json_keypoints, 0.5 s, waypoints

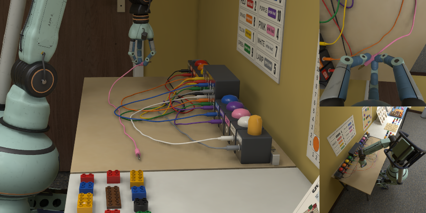R 407 88 861, 2 -1 -100, -70 72 -2, 7, tips 0 -14 145, 8 9 143, -4 8 142. Base. Camera -372 -1710 1292, 41 86 -29, 90 -43 1
{"arm": {"points": [404.5, 88.8, 981.1, 416.1, 78.0, 861.4, 397.5, 97.2, 860.8], "thumb": [0.0, -13.6, 145.2], "index": [7.6, 8.6, 143.4], "middle": [-4.2, 8.2, 141.7]}, "base": [0.0, 0.0, 0.000]}

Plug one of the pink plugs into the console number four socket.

{"arm": {"points": [415.7, -38.7, 990.0, 424.6, -59.7, 870.2, 408.6, -20.2, 869.7], "thumb": [0.0, 14.2, 126.4], "index": [-20.1, -11.3, 117.6], "middle": [17.8, -10.8, 119.7]}, "base": [0.1, 0.0, 0.000]}
